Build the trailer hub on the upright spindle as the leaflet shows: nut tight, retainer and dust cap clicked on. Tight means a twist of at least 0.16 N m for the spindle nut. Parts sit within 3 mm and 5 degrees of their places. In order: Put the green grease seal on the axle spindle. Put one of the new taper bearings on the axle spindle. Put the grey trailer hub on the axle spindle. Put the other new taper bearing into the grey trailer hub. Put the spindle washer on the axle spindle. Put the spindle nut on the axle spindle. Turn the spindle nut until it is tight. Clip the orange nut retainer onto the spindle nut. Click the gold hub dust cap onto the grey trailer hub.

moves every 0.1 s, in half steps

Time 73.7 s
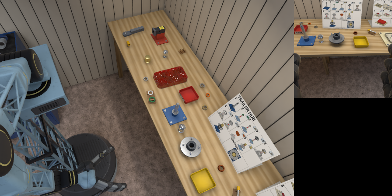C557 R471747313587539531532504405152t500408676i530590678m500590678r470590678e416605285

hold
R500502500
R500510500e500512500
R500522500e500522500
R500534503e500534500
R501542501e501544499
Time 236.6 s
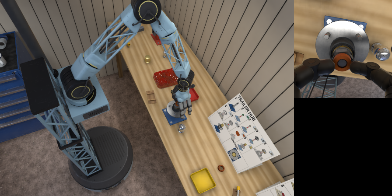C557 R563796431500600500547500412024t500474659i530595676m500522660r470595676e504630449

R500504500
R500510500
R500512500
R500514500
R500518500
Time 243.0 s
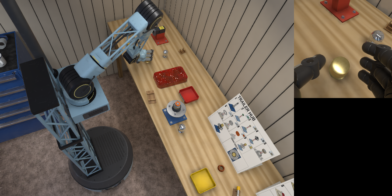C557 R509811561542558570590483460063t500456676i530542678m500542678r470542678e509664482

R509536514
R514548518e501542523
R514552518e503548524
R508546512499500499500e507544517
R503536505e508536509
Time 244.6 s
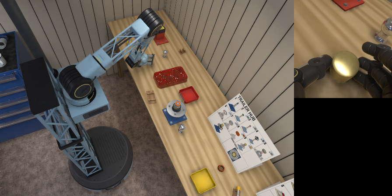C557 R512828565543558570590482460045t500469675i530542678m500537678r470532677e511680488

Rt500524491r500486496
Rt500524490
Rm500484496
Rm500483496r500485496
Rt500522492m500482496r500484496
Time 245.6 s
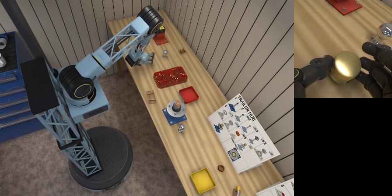C557 R512821564543558570590482460044t500472674i530542678m500539678r470533677e510676487

R515416471499504501500
R524414455499506501500
R530418439497508500500
R535428427499510499500
R539438420497512497500
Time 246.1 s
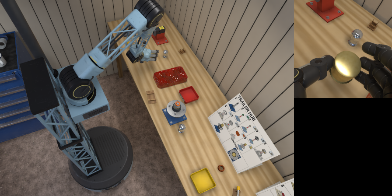C557 R519801549547559566587482454044t500472674i530542678m500539678r470533677e509653474

R543450415496512499500e489436450
R544456411494512497500
R544462408496512496500
R546468407496514496500
R547476405494514497500
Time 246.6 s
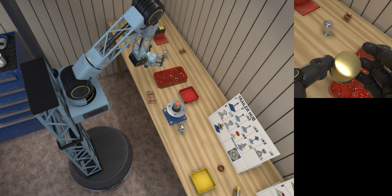C557 R531790525556560557581477445044t500472674i530542678m500539678r470533677e507639460

R547478405493512496500
R547480405496512496500
R548484404499512499500
R548488401499510501500
R548490401500508503500
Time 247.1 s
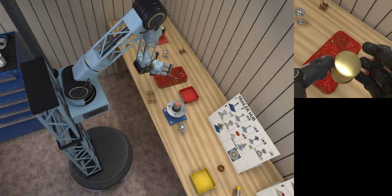C557 R543786499561561550575475438044t500472674i530542678m500539678r470533677e508632444

R548492401503508503500
R548492401506506503500
R548494401507506504500e515494411
R549494399509506502500e512496411
R548494401507506501500
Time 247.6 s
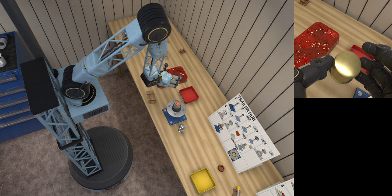C557 R556784474563560550572481433044t500472674i530542678m500539678r470533677e512630421

R548494401508506500500
R547494400507506498500
R547494400504508498500
R547492405503508500500
R543490413500508500500
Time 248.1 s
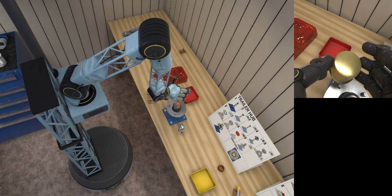C557 R568782448566558548567483428044t500472674i530542678m500539678r470533677e512630399

R533494427499508499500
R525498448497506500500
R514500472499504501500
R505500491
hold
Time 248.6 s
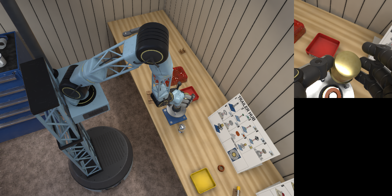C557 R572782439568558545564483425044t500472674i530542678m500539678r470533677e510629393

hold
hold
R481502491497500497500
R462508482
R445514475496500496500
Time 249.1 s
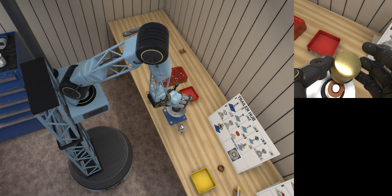C557 R567783437569558544564481426044t500472674i530542678m500539678r470533677e510629392

R443520473494500497500
R462532482e524526500
R484540494e533540502
R499542499
R500536500500500500500
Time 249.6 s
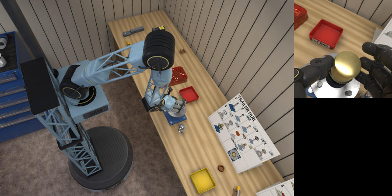C557 R561792433569559543564479426044t500472674i530542678m500539678r470533677e516636392

R499528501
R499524501
R500522500
R500518500
R500516500
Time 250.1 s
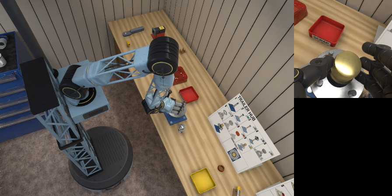C557 R561797433569558543564478426044t500472674i530542678m500540678r470533677e521643391

R500518500
R500518500
hold
hold
R500504500
R500494500
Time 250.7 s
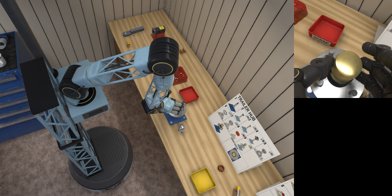C557 R561798433570558542564478426044t500473674i530542678m500540678r470534677e522644392

R500494500
hold
hold
R499496501500508500500
R500496503500518500500
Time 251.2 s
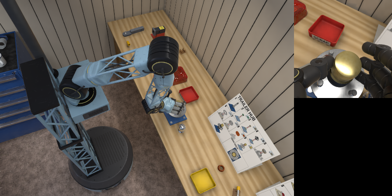C557 R561797433570559541562479425044t500473674i530542678m500540678r470534677e521643392

R500496503500522500500
R499496501499520499500
R499496501499514499500
hold
hold
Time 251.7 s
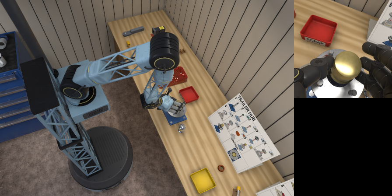C557 R561797434575559531551478417044t500473674i530542678m500540678r470534677e522643397

R500496500501500499500t500516494m500486497r500487497
Rt500505498m500495499r500496499
Rt500499500m500501500r500501500
Ri500501500
Ri500502500m500501500r500501500
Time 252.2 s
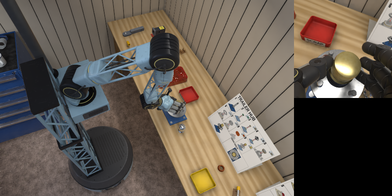C557 R561797434575558531551479417048t500471674i530542678m500541678r470535677e522644397

Rt500499500m500501500r500501500
Rt500498500i500504500m500503500r500503500
Rt500490500i500507500m500507500r500507500
Rt500481501i500510500m500509500r500511501
Rt500481501i500511500m500510500r500511501
Ri500507500m500506500
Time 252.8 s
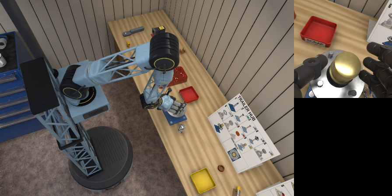C557 R561797434575558531551478417070t500456675i530553678m500550679r470546678e522643397

Ri500502500m500502500r500503500
R500498500i500499500m500499500
R501482501i500498500m500497500
R503462503i500497500
R503438503i500497500m500497500
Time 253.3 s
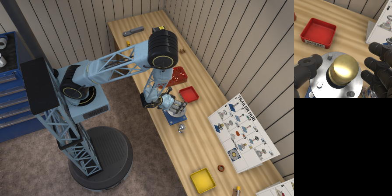C557 R562793434575558531551478417078t500450675i530554678m500551679r470548678e520639397

R506422503i500497500
R511410502i500497500
R513406504i500497500
R513406506i500497500
R513414506
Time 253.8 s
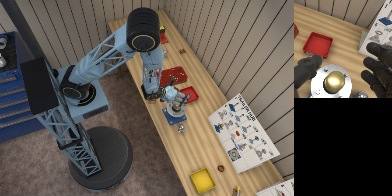C557 R564771435575558531551478417076t500450675i530550678m500549679r470548678e499617399

R512430505
R509448502
R506472503
R503490500
hold
